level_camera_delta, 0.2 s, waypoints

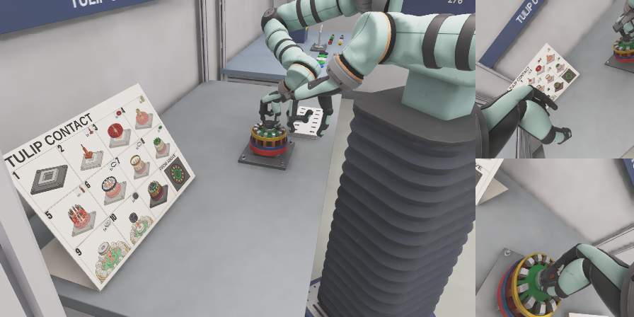R 101 451 974, 1 100 0, -73 0 68, 15, tips 12 20 105, 12 60 106, 6 36 62. L 133 290 597, 0 100 0, 95 0 -32, 25, tips 13 -13 104, 13 -66 106, 5 -36 62. Base. Camera 563, 0 51 86, 100 -1 0

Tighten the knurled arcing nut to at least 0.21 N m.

R501500500500504500485t502510497i502489497m500500497 L500500500499501500501t500499500i500501500m500500500 B500500500
